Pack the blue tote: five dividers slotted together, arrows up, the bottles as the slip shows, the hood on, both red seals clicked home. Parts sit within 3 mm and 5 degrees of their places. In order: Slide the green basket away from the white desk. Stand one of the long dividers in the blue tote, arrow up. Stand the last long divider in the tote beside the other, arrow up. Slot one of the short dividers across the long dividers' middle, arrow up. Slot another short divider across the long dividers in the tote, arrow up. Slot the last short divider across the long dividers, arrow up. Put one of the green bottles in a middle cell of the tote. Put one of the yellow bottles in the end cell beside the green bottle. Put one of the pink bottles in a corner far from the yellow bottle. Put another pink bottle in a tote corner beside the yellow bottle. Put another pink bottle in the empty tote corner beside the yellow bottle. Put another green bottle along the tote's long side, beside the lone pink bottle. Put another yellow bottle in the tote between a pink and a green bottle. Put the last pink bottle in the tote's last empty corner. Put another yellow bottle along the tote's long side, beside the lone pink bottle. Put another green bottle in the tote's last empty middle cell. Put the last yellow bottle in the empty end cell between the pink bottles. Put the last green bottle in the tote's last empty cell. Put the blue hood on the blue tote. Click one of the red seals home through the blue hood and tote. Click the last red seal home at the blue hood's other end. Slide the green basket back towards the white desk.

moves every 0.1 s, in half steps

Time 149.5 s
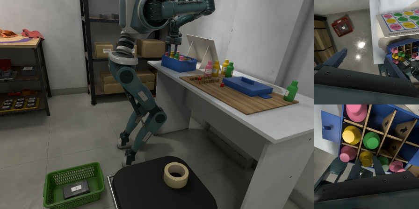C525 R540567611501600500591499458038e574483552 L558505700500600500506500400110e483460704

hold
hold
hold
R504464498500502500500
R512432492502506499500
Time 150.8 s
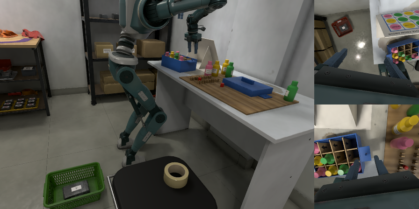C525 R575554581520597515560500420044e572476503 L558505700500600500506500400110e483460704

R600496410509540482500
R598496411509540482500e460516422
R582496427505534484500
R562496446503524487500
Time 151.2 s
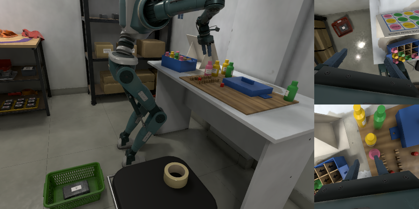C525 R593554565534593514538501407044e565480486 L558505700500600500506500400110e483460704

R534498469501512493500
R512500489
hold
hold
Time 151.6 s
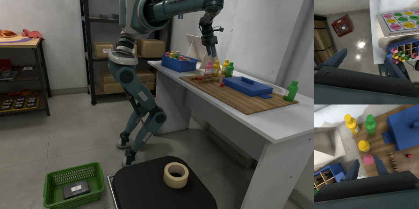C525 R599553560539591512530500405044e563481483 L558505700500600500506500400110e483460704

hold
R500528500500502500497
R500554500500502500497
R500564500500500500500
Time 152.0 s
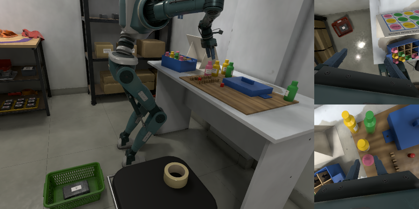C525 R599559560539591512530500404041e564483484 L558505700500600500506500400110e483460704

R500554500500500500476e512518510
R498534501e508508507
Re504502503
R500504500
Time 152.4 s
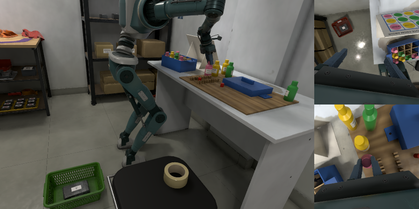C525 R599566560539591512530500405025e566486486 L558505700500600500506500400110e483460704

hold
hold
R499468498
R500428500500498500490
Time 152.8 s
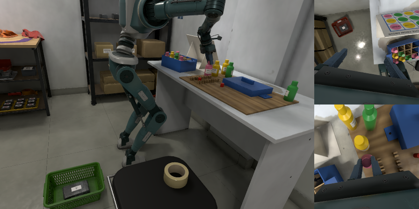C525 R599564560539592512530500404025e566485486 L558505700500600500506500400110e483460704

R498390510e479452486
R490380521500494500500e484446499
R476394555500484500500e501446524
R462420587500474500500e520452553
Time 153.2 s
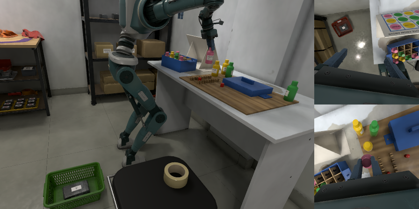C525 R596542565538591515535500406025e563475485 L558505700500600500506500400110e483460704

R451458611500466500500e534462579
R448484621500462500500e538472591
R445498625500462500500e537482602
R447500620500464500500e531488603
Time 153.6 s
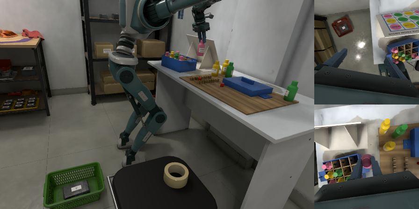C525 R586536589534591523558499418025e570468504 L558505700500600500506500400110e483460704

R455500600503470501500e521496586
R467498575503478501500e512496563
R483500540503488501500
hold
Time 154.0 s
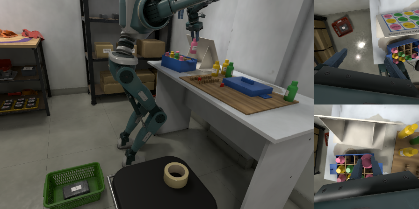C525 R578536606529591528570500429025e573467519 L558505700500600500506500400110e483460704

R500498500
hold
R499502498
R498524496499500498500
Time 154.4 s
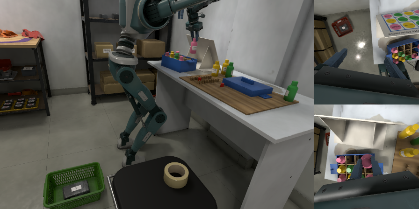C525 R578536606529591529571500429025e573468518 L558505700500600500506500400110e483460704

R497548495
R498554496
R499546498
R499536498
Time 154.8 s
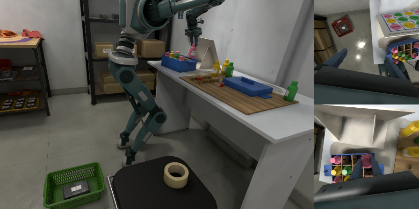C525 R578546605529591529571500429025e575473520 L558505700500600500506500400110e483460704

R499528498
R500524500
R500522500
R500524500e502506508
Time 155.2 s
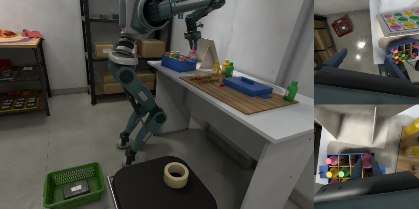C525 R578552605529591529571500429025e576476521 L558505700500600500506500400110e483460704

R500526500
R500536500
R499550498
R499556498
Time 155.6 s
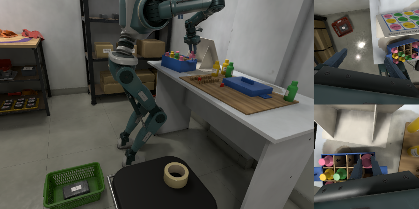C525 R578558605529591529571499429025e577480523 L558505700500600500506500400110e483460704

R500552500500500500515
R500532500
hold
hold
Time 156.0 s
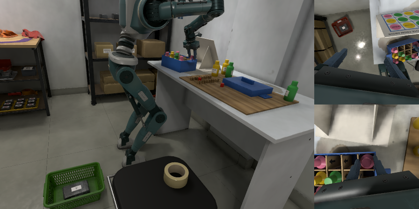C525 R578567605529591528571499429040e578485524 L558505700500600500506500400110e483460703

hold
R500500500
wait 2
R500474500e496478497
R500450500e493462495
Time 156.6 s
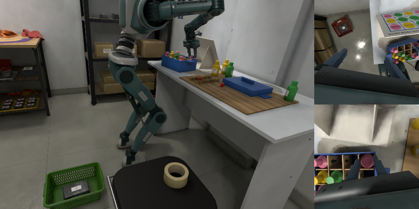C525 R578564605529591529571499429040e578483524 L558505700500600500506500400110e483460704

R500440500
R500450500
R500470500
hold
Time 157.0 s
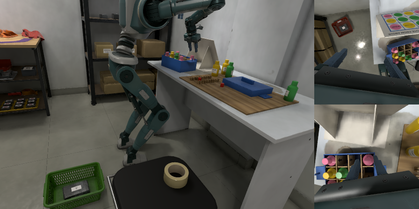C525 R578555605529591528571499429040e577477522 L558505700500600500506500400110e483460704

hold
hold
B501498501
B504493503
B507485506
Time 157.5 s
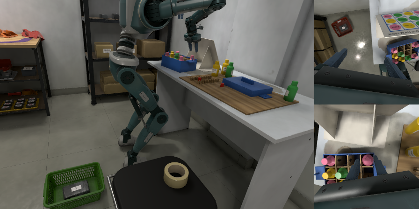C525 R579555604529591528571499429040e578477521 L558505699501600500506500400110e484460703

B511478509
B514472511
B516469513
B517467514
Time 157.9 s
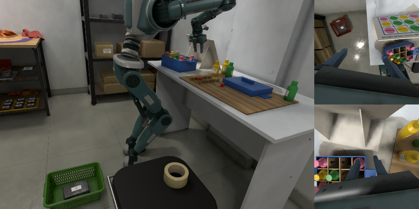C525 R588555598528591530573499432040e588477516 L564505692500600500510500401110e488460695

B517467514
B516469513
B514473511
B510479509
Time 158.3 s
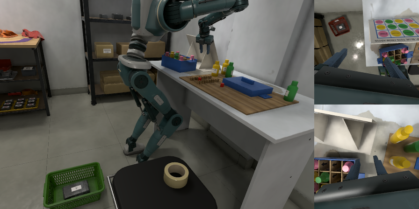C525 R597555593527591531576499435040e601477510 L570505686500600500514500401110e495460685

B507486506
hold
hold
hold
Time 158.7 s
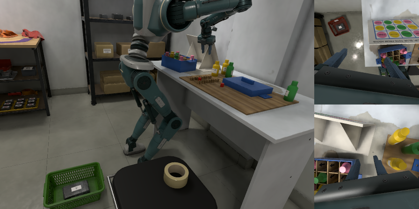C525 R599555592527591531576499435040e604477509 L571505685500600500514500401110e496460682

hold
hold
R518498469500508500504
R540496437500518500500
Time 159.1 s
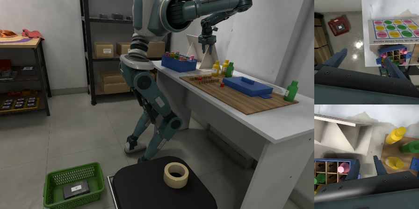C525 R601555588528591530574499432044e604477507 L571505685500600500514500401110e496460683

R574496430500524500500
R601496446500526500500e491500444
R620498479501522502500e496502479
R620498506500518500500
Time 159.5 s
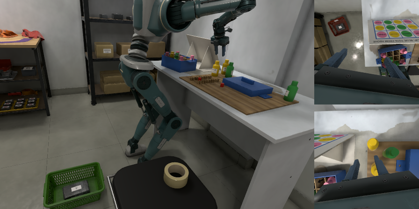C525 R623554579532591525561500421044e603477495 L571505685500600500514500401110e496460682

R601498518500514500500
R575498515500510500500
R541498510
hold
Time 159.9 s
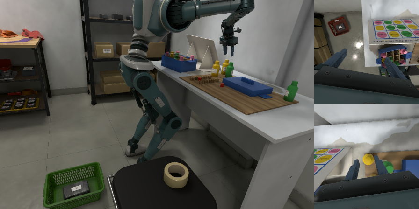C525 R636554582533592523557500418044e604480500 L571505685500600500514500401110e496460682

hold
R500500500
R500504500500500500497
R500526500500500500497
